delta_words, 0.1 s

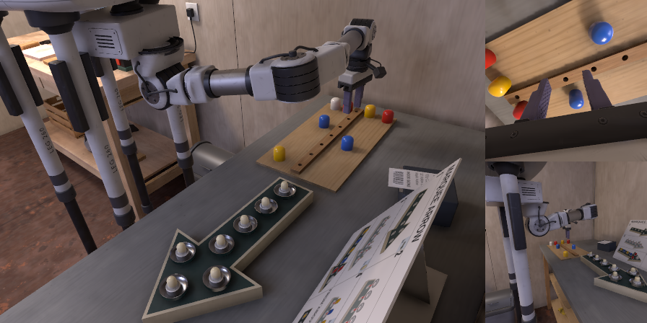R 303 485 980, -1 100 0, -74 0 -67, 47. Base. Camera 597, -4 56 83, 100 7 0

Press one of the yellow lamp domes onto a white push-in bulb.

R right 38 away 46 ccw 1
